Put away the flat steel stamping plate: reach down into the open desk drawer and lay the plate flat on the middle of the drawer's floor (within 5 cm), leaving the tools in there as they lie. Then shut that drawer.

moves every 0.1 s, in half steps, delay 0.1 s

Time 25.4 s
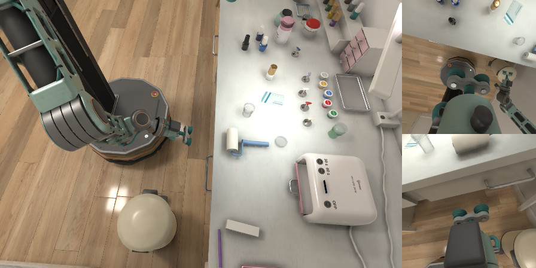C565 R495682336588547495494500400040e441597301 L524599412500600500493500400040e484508464

hold
hold
hold
hold
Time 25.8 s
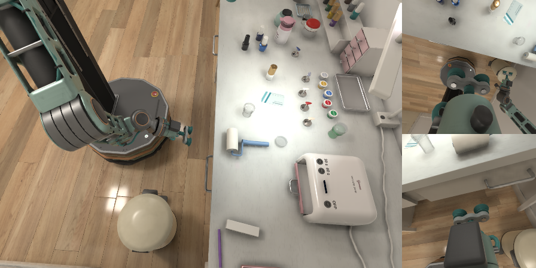C565 R495682336588547495494500400040e441597301 L524599412500600500493500400040e484508464

done
